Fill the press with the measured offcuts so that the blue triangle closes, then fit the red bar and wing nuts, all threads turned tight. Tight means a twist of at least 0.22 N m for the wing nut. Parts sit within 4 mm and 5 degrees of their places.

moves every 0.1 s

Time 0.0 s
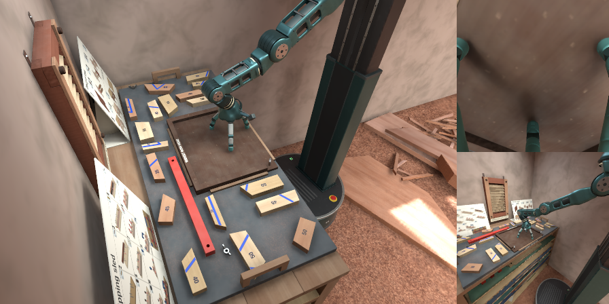C546 R503703475500600500415500447148t500416653i573542653m427542653e540620497

hold
R497496498499500501500
R490490494498500503500
R482484489497500505500
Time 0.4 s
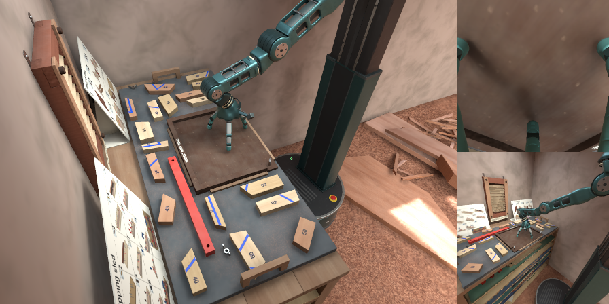C546 R500700474497600498415497447148t500416653i573542653m427542653e540619497

R477479486497500507500
R473474483496500508500
R471470482495500508500
R480476480494492507500t500506500i495497500m505497500
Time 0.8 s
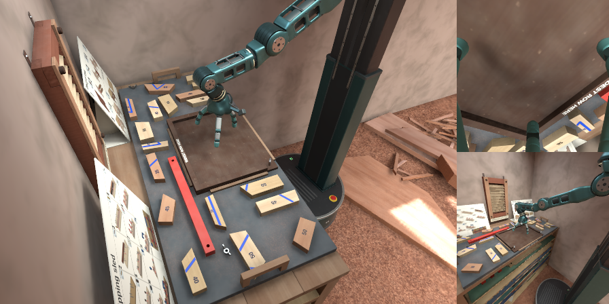C546 R488689467486599492417484447148t500416653i573542653m427542653e537613494

R495490477494480506500t500512500i490494500m510494500
R508500472494468505500t500511500i490494500m510494500
R513502468494460506500t500509500i491495500m509495500
R517501467495456507500t500506500i491495500m509495500
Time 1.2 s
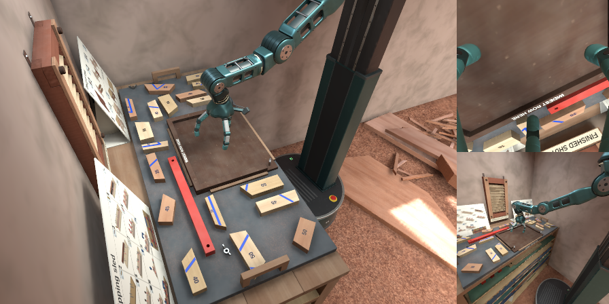C546 R491688454486596476453472416124t500430653i561535653m439535653e543618491

R522500468496455508500t500505500i491495500m509495500
R526500471498454508500t500505500i491495500m509495500
R530500475499455508500t500507500i491495500m509495500
R533500478500455509500t500508500i497498500m503498500
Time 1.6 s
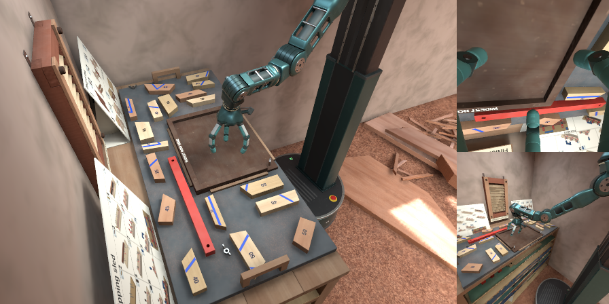C546 R502688442494594467517468407102t500437653i550529653m450529653e555629490

R535502482502455509500t500508500i496498500m504498500
R536502485503455510500t500502500i499500500m501500500
R537500487503456511500t500504500i488493499m512493499
R538498490504456513500t500499500i499499500m502499500
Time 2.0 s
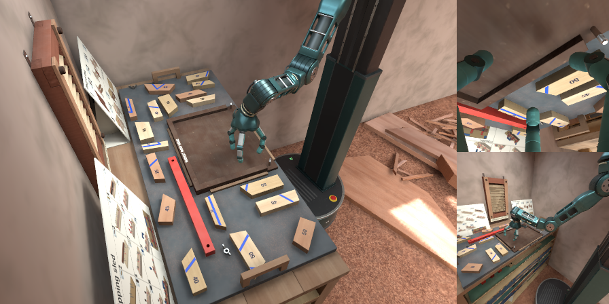C546 R517688435500595470574480436089t500443653i544525653m456525653e569640492

R537496492505457515500t500504500
R535494495505459516500
R532491496505461517500
R526491498505467515500
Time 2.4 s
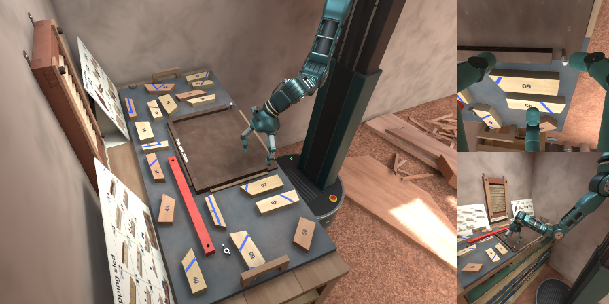C546 R531685433493597476599505489092t500446653i547527653m454527653e582648499

R518493499504477511500
R510497499502487506500
R504499499501494502500
hold
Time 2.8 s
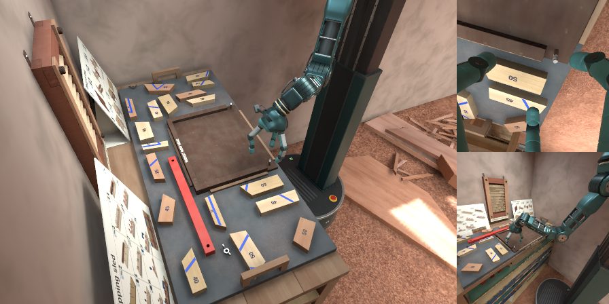C546 R535684432489597478599513506092t500446653i547527653m454527653e587651502

hold
hold
B500500497
B500500491
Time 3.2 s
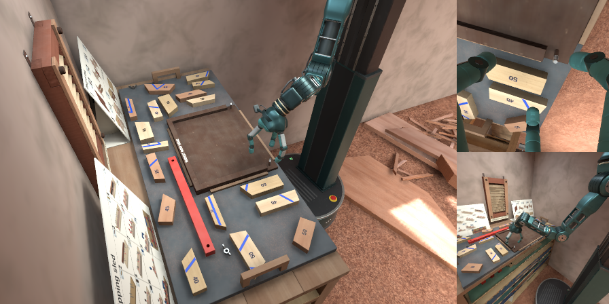C546 R535684433489597478599512506092t500446653i547527653m454527653e587651502

B500500480
R499500501 B500500470
B500500460
B500500452
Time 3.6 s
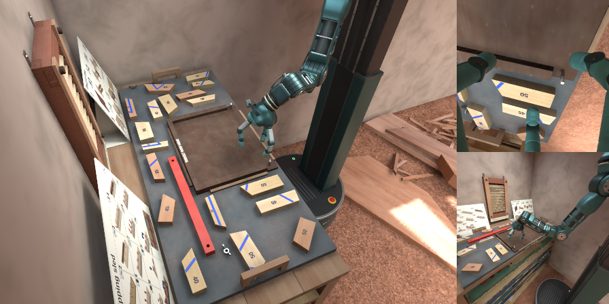C546 R524684441487597479599512496092t500446653i547527653m454527653e584651505

B500500444
B500500437
R499500501500501501500 B500500431
B500500425
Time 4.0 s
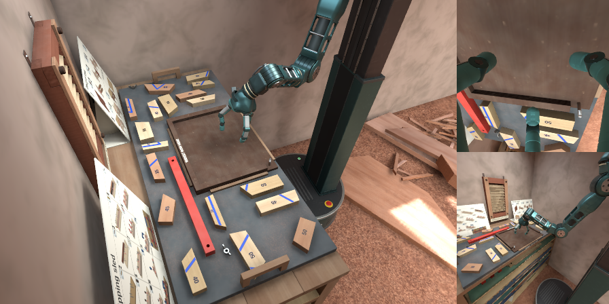C546 R509684458483597482597513480092t500446653i547527653m454527653e577651512

R500500501500500500500 B500500422
B500500419
B500500416
B500500415
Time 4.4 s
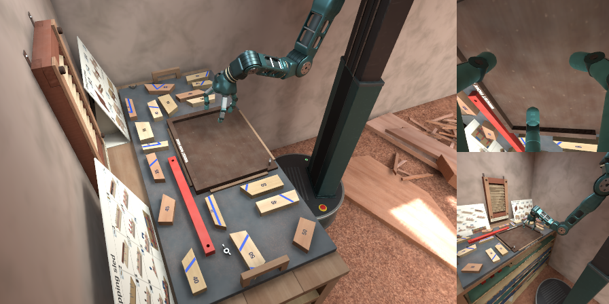C546 R490684490479597487588513455092t500446653i547527653m454527653e571651523

B500500416
B500500418
B500500421
B500500426
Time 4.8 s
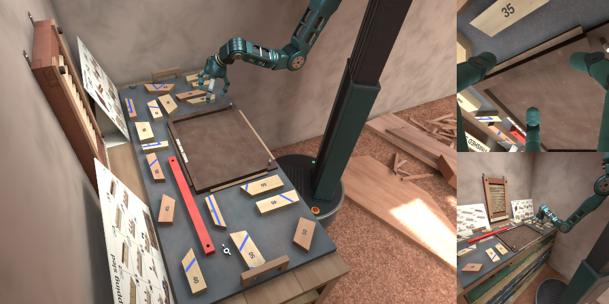C546 R482684522477597492575513435092t500446653i547527653m454527653e568651535

B500500431
B500500437
R500500499 B500500445
B500500453
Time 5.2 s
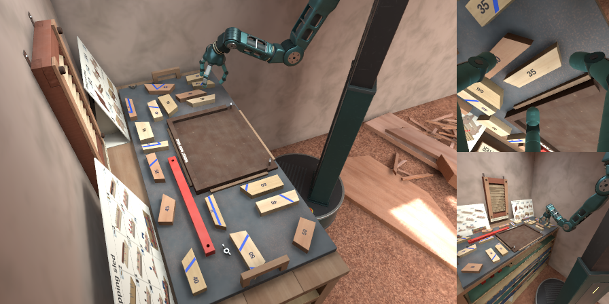C546 R480684547476597496563513423092t500446653i547527653m454527653e567651544

B500500462
B500500471
R500500499 B500500481
B500500490
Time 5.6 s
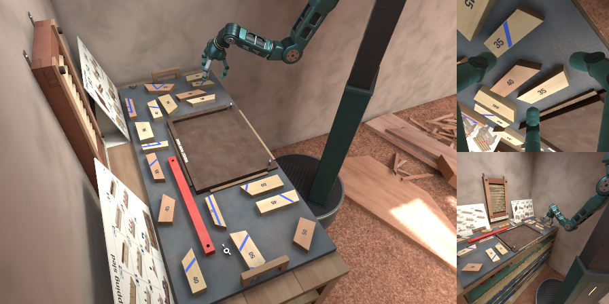C546 R481684557475597498557513418092t500446653i547527653m454527653e567651549

R500500498 B506500493
B519500486
B535499474
R495503504 B548498463
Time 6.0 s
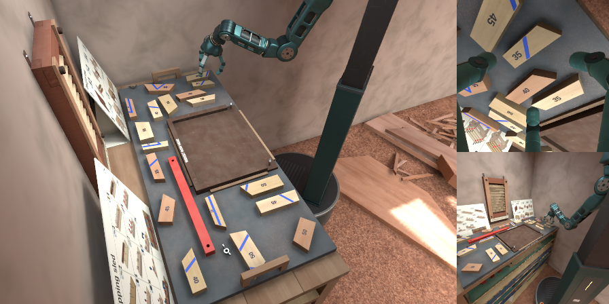C546 R476683564475597500553514416092t500446653i547527653m454527653e561651554

B554498459
B553498461
B544499468
B530499477
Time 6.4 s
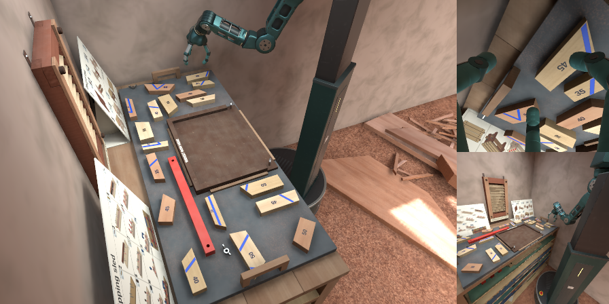C546 R457685595476597502543512410092t500446653i547527653m454527653e544651571

R506496496 B513500491
B503500505
B503500521
R500499497 B507500536
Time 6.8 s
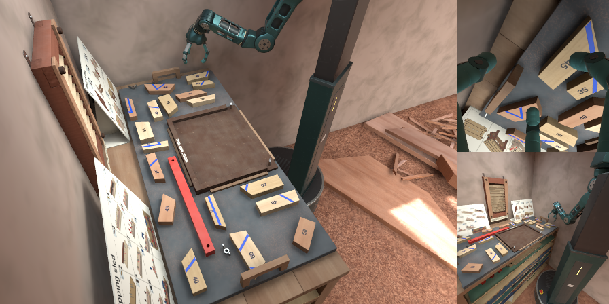C546 R457683592475597502545513412092t500446653i547527653m454527653e541651574

B512500550
B515501560
B517501568
R500500498500499500500 B518501574
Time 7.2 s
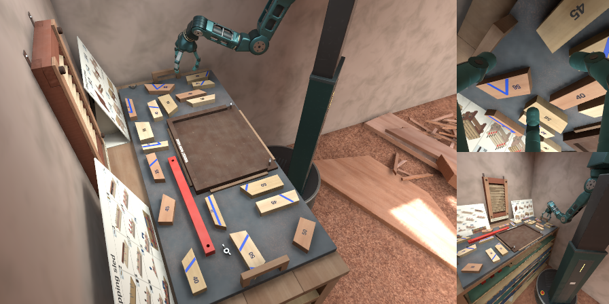C546 R447684574476597498558513420092t500446653i547527653m454527653e534651568

B518501576
B518501576
B517501572
B516501566
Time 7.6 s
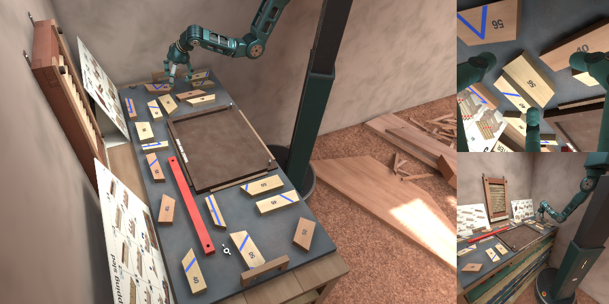C546 R441684543477597492576513436092t500446653i547527653m454527653e528651559

B514501557
B511500544
R501499501 B507500530
B503500515
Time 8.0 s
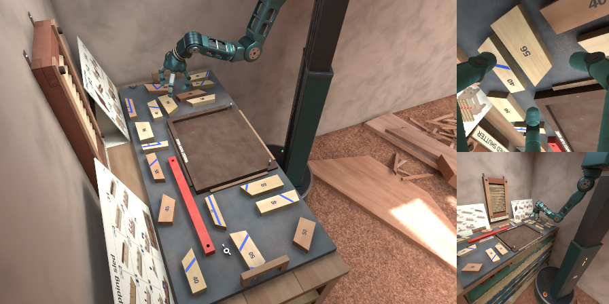C546 R440684528478597489583513445092t500446653i547527653m454527653e524651553

R501499502
R501499502500501500500
R500500501
hold
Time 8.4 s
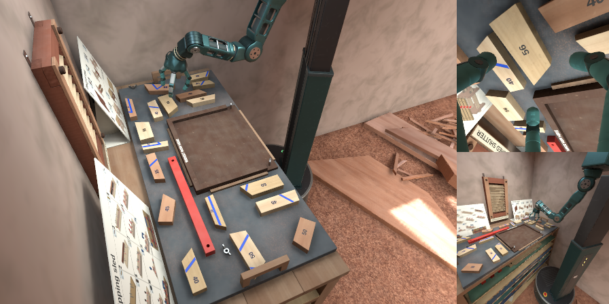C546 R441684528478597489583513445092t500446653i547527653m454527653e524651552

hold
hold
hold
R499501500500500499500
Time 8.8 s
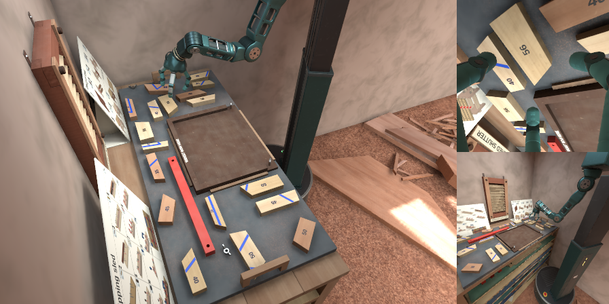C546 R441684527478597489583513445092t500446653i547527653m454527653e524651553

R494507498502500495500
R489513495505500491500
R486516494506500489500
R486516494506500489500
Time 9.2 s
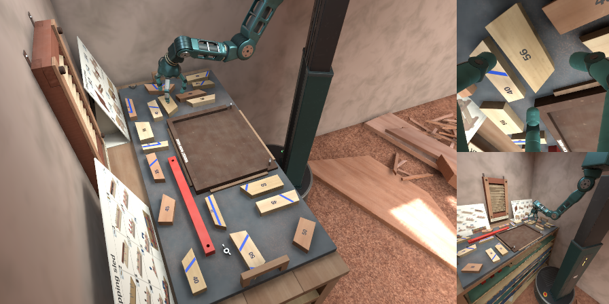C546 R437690526491599496584505446092t500446653i547527653m454527653e516647549

R488514495505500491500
R491510496504500493500
R495505498502500496500
hold
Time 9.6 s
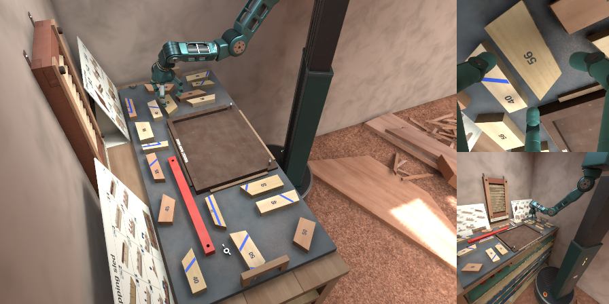C546 R434693525500600500584500446092t500446653i547527653m454527653e508640544

hold
R499504499500499500500
R498508497
R498511497500499500500
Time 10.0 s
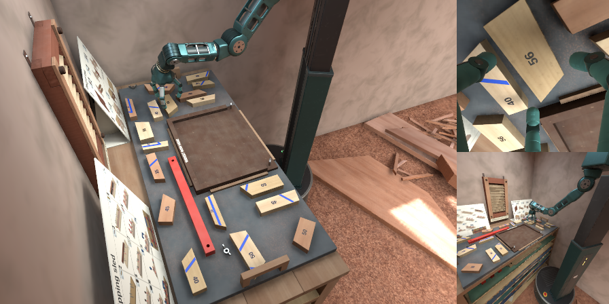C546 R433695524500600500585500447092t500446653i547527653m454527653e507640544

R499513499
R500514500
R501513501
R500509500
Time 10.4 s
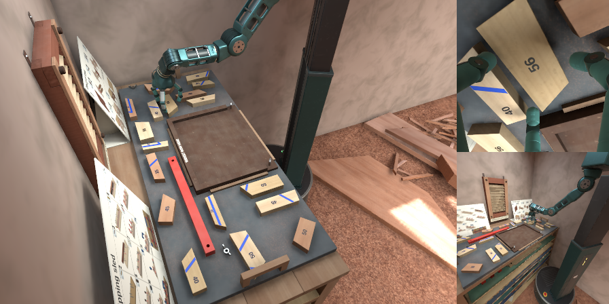C546 R433701524500600500585500447092t500446653i547527653m454527653e507639544

R500506500
R500503500
R501503501
R502503501
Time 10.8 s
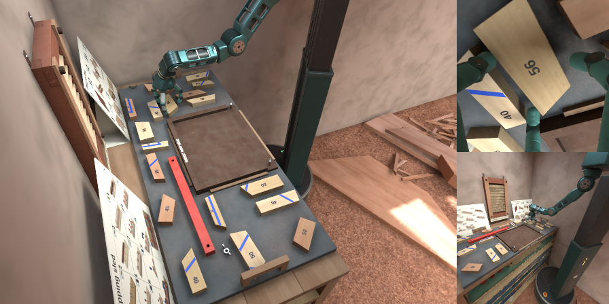C546 R433702524500600500585500447092t500446653i547527653m454527653e507640544

R502504501
R501504501
R500503501
R500502500
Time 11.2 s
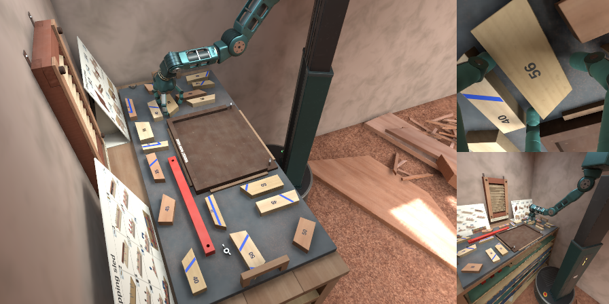C546 R434704524500600500585500447092t500446653i547527653m454527653e507640544

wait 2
Rt500502500i498499500m502499500
Rt500508500i493496500m507496500
Rt500511500i490494500m510494500
Rt500512500i490494500m510494500
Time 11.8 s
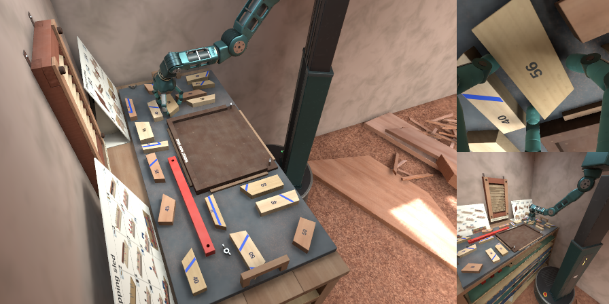C546 R434704524500600500585500447079t500452653i542524653m459524653e507640544

Rt500502499i497498499m503498499
Rt500504498i493496498m506497498
Rt500507498i488493497m510494497
Rt500508498i486492497m511494497
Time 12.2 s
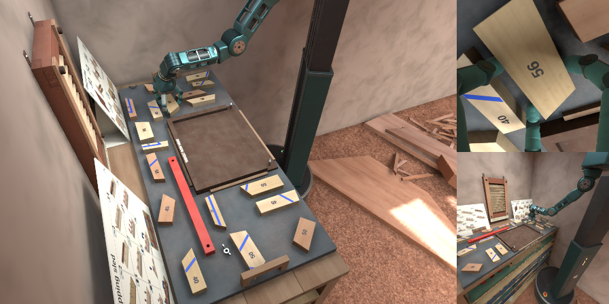C546 R434704524500600500585500447072t500457652i541524652m463521652e507640544

Rt500507499m510494498
hold
hold
R500485500
R501471497
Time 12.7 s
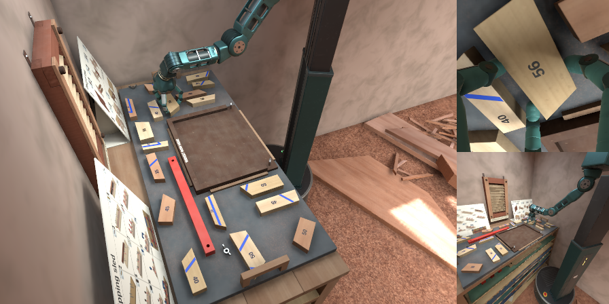C546 R434702524500600500585500447069t500459652i541524652m465520651e508640544

R504467481500501500500
R509472463500502500500
R515480450500503500500
R521490445501504499500
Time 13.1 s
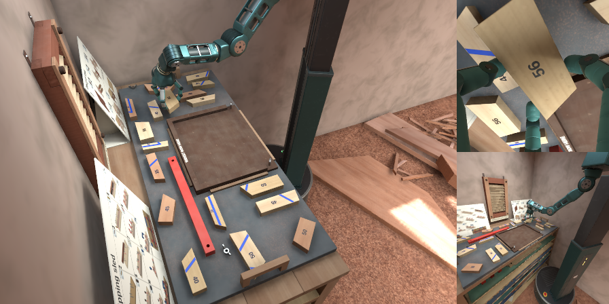C546 R436691514500600500584500445069t500459652i541524652m465520651e507637537

R527497444501504499500
R531500447500504499500
R534504453500504499500
R534507459500503500500
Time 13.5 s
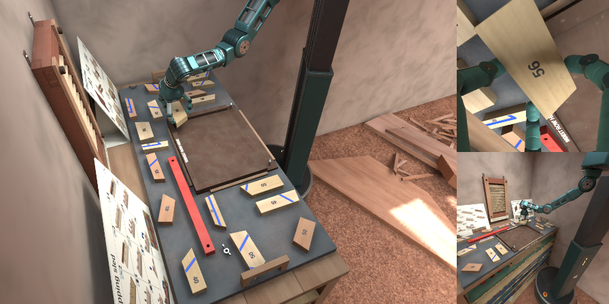C546 R447690491501600501580500441069t500459652i541524652m465520651e510631524

R529508469500502500500
R520506480
R509503491500501499500
hold
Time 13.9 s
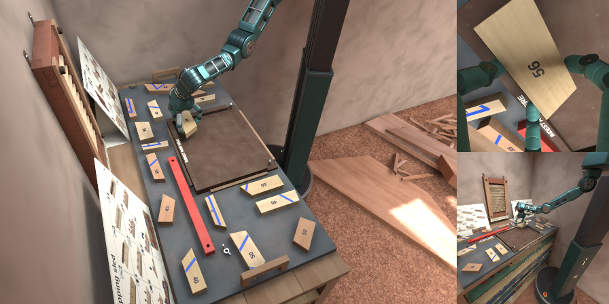C546 R457693479501600501579500438069t500459652i541524652m465520651e513628518

R500500501
R500499501499500500500
hold
hold
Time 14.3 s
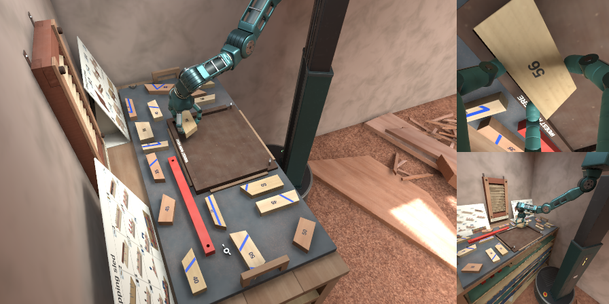C546 R458693479501600501578499438069t500459652i541524652m465520651e513629518

R500507499
R500513499501500500500
R500515499
R500513499
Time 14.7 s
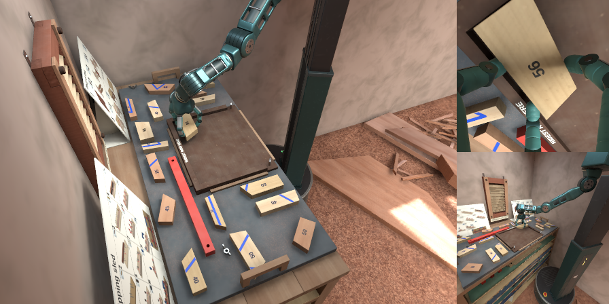C546 R458697479501600501578500438069t500459652i541524652m465520651e512627517

R500510500
R501507500
R500504500
R500502500
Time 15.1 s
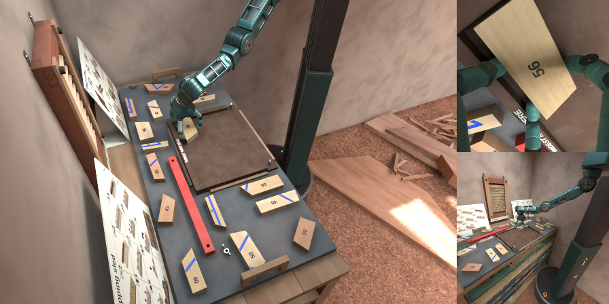C546 R458701479501600501578500438069t500459652i541524652m465520651e511625516

Rt500501500i490494499m503498500
Rt500495501i498499500m496502501
Rt500491501i503501500m491505501
Rt500490501i503502500m490506501
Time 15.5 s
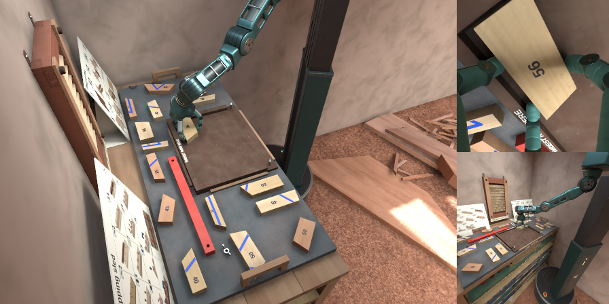C546 R458701479501600501578500438073t500456652i542524653m464521652e511625516

Rt500492500m491505500
Rt500497500m496502500
hold
R500499500t500501500m501500500
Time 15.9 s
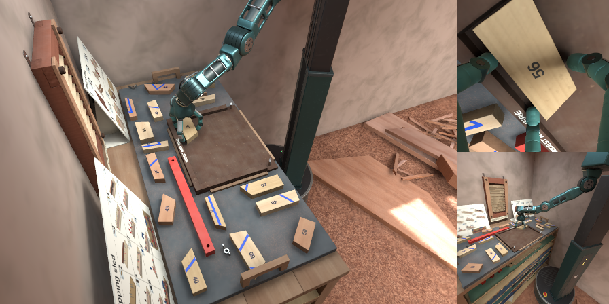C546 R458701479501600501578500438088t500448653i544526653m455526653e511625516

R500493500
R500487500
R501485501
R502487502t500503500i498499500m502499500
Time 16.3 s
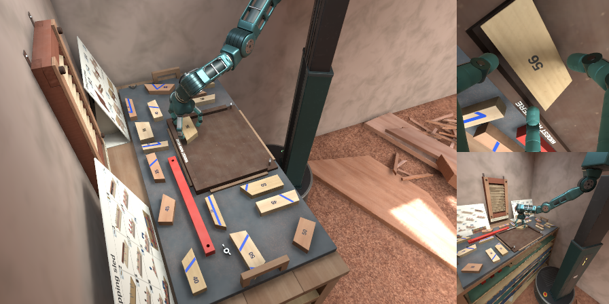C546 R458696479501600501578500438087t500448653i545526653m455526653e512627517

R507492506t500508500i493496500m507496500
R514497510t500501500i499499500m501499500
R523500516499499500500t500505499i494496499m506496499
R529500520499499501500t500502500i498499500m502499500
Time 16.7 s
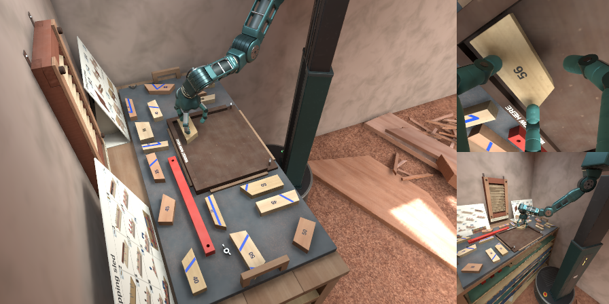C546 R465695483501600500579500439076t500454652i540523652m460523652e518635523

R530500522t500505500i496497500m504498500
R526501519t500505500i496498500m504498500
R517506512500500500500t500502500m503498500
R508511506t500506499i492495499m508495499
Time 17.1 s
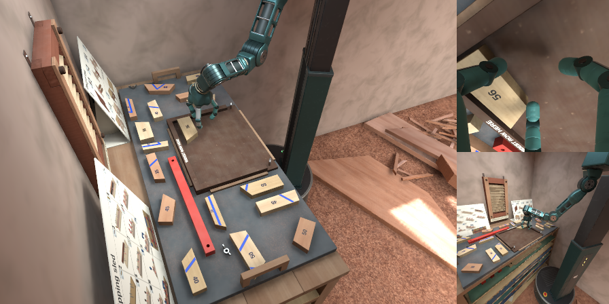C546 R474696490500600500579500439067t500458652i536521652m464521652e527645531

R502514502t500501500i499499500m501499500
R500513500t500506499i494497499m506497499
R496508499t500499501i502501501m498501501
R492502498t500499500
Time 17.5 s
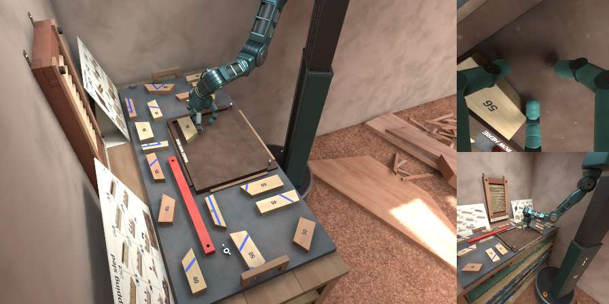C546 R474701490500600500579500439059t500462652i532519652m467519652e528645532

R489500497i503502501
R487500496t500499500i502501500
R488500496
R489500496
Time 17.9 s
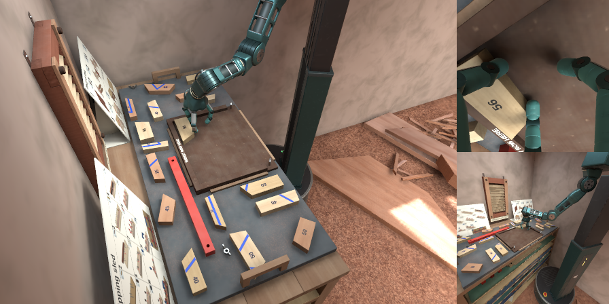C546 R469701488500600500579500439063t500460652i535520653m466520653e524643530

R492500497
R496500499
R498499499m498501500
hold
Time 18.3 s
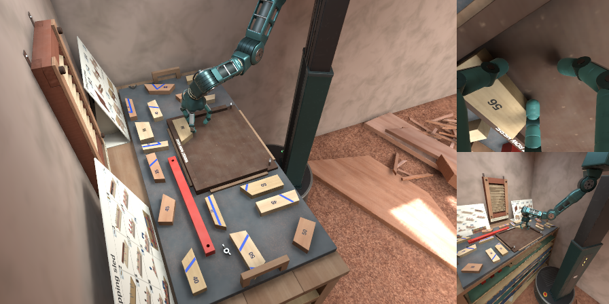C546 R467701488500600500579500439062t500460652i535520653m467519653e523641529

hold
Rm497502500
R499500500m496502500
R503499502
R506496503m496503500
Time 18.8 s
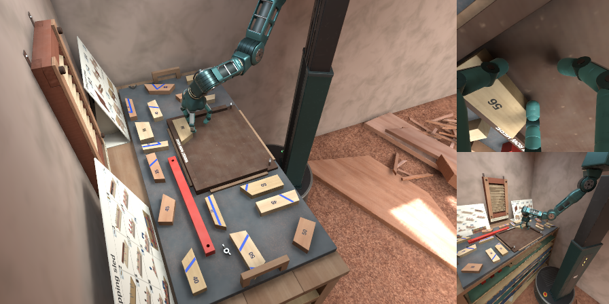C546 R468700488500600500579500439064t500460652i535520653m465520652e523642529

R507489503m498501500
R504481502t500497500i503502500m498501500
R496472499500496499500t500491500i507504500m494503500
R485466496500491498500t500486500i512507500m490506500
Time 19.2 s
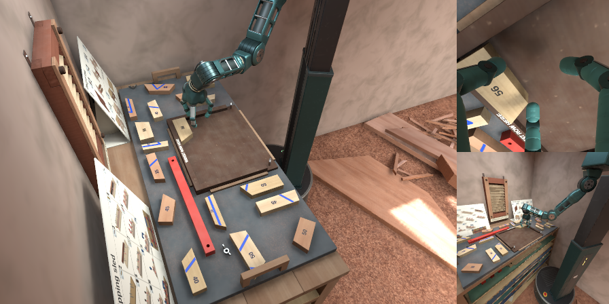C546 R469693489500600500580500440070t500457652i537521653m462522652e524643530

R467467491500481496500
R452470487499473494500
R444471488499469495500
R443470490499468497500
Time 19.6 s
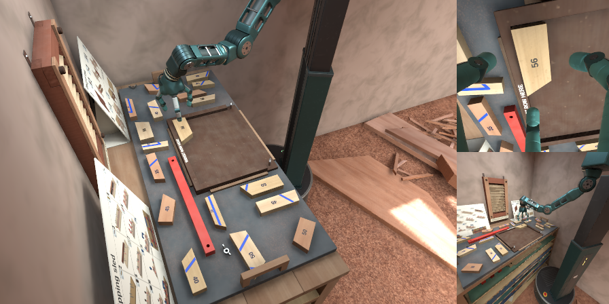C546 R448678484508600501597493477091t500446652i547527653m454527652e511632525

R445468492498467500500
R446467494497468502500
R449468496497470504500
R454471498498474505500
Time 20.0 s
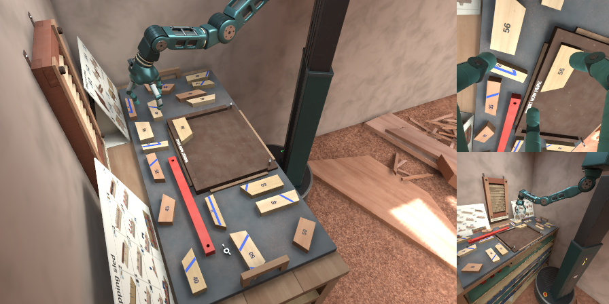C546 R426665483505600501598495521092t500446652i547527653m454527652e495616524

R465479498498480505500
R476486499498487504500
R489493499499493502500
hold
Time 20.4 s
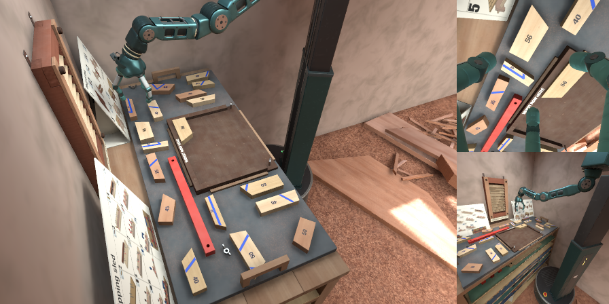C546 R418660482500600501593499538092t500446652i547527653m454527652e489607525

hold
hold
hold
R500504500e501505500
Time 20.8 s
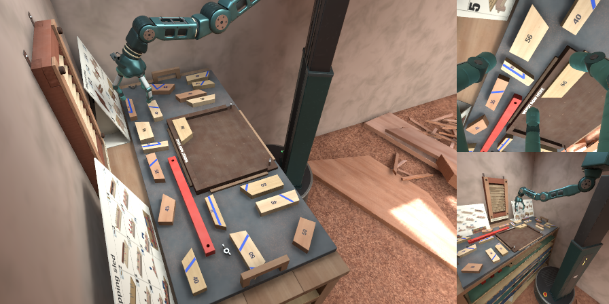C546 R418660482500600500593500537092t500446652i547527653m454527652e489607525

R500510500e500511500
R500517500e500519500
R500523500e500523500
R500528500e501525501
